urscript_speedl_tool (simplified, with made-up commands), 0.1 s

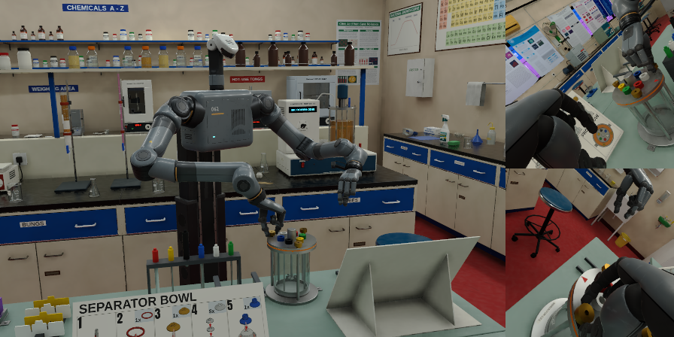R 60 516 1462, 1 100 0, 94 -1 34, 11, tips 11 28 123, 25 65 124, 6 45 64, -14 43 56. L 333 449 1591, -12 94 -32, 33 35 88, 19, tips 16 -22 123, 26 -71 125, 6 -44 74, -13 -41 66. Base. Camera 730, 0 20 98, 100 2 0

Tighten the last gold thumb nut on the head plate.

right: speedl(in_tool([0.000, 0.000, 0.000, 0.00, 0.00, 0.00]), a=5)
right: rq_move(223)
right: set_thumb([0.000, 0.000, 0.000])
right: set_index([0.001, 0.021, 0.002])
right: set_middle([0.000, 0.000, 0.000])
right: set_ring([0.000, 0.000, 0.000])
left: speedl(in_tool([0.000, 0.000, 0.000, 0.00, 0.00, 0.00]), a=5)
left: rq_move(205)
left: set_thumb([0.000, 0.000, 0.000])
left: set_index([0.000, 0.000, 0.000])
left: set_middle([0.000, 0.000, 0.000])
left: set_ring([0.000, 0.000, 0.000])
set_base([0.000, 0.000, 0.00])
